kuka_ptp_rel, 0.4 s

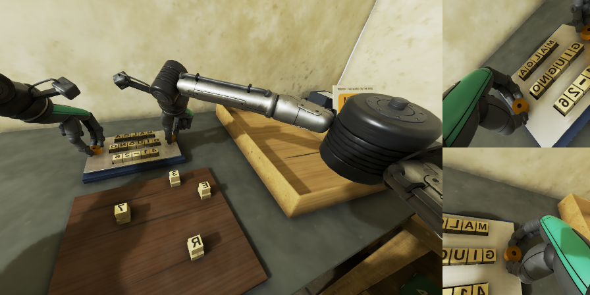R joints 120 14 -94 71 64 -73 80, 720 11 44, 4 15 -99, 96 -27 0, 21, tips 13 28 124, 25 64 125, 6 65 125, -10 41 57, -22 40 52. L joints 129 53 -105 92 87 -54 36, 680 205 46, -3 -14 -99, -99 15 1, 21, tips 17 -28 124, 23 -66 125, 5 -64 125, -10 -41 57, -21 -40 52. Torso joints 79. Base. Head -13 14. Camera 259 -21 330, 79 -22 -58, -21 -97 9

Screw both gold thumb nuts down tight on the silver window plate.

R: PTP_REL {A1 0.98, A2 -7.63, A3 -1.93, A4 -7.75, A5 -0.51, A6 -10.49, A7 16.16}
R: GRIP(6.3)
R: SET_index({index_x 0.1, index_y -1.1, index_z -0.7})
R: SET_ring({ring_x 0.1, ring_y 1.2, ring_z -0.9})
L: PTP_REL {A1 -5.13, A2 -1.58, A3 6.11, A4 -8.54, A5 15.46, A6 -2.75, A7 -31.14}
L: GRIP(6.5)
L: SET_thumb({thumb_x -1.0, thumb_y -0.2, thumb_z 0.0})
L: SET_ring({ring_x -0.4, ring_y -0.9, ring_z -0.9})
L: SET_little({little_x -0.3, little_y -0.9, little_z -0.8})
